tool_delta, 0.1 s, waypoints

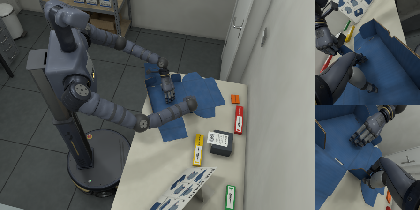R 214 1381 974, 30 95 7, -23 0 97, 0, tips 15 37 124, 16 52 126, 6 44 74, -10 40 66, -21 39 60. L 65 1421 1105, 2 100 -2, -29 2 96, 92, tips 15 7 124, 21 -100 125, 3 -101 126, -12 -100 122, -27 -98 106. Base. Camera 1437, 1 81 59, 100 -1 0

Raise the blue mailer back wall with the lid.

R497497504499501501500t505534482i508466479m500500498r500500497l501500497 L501501517497502501488t500493501i500501500m497489500r500499500l499499499 B500500500
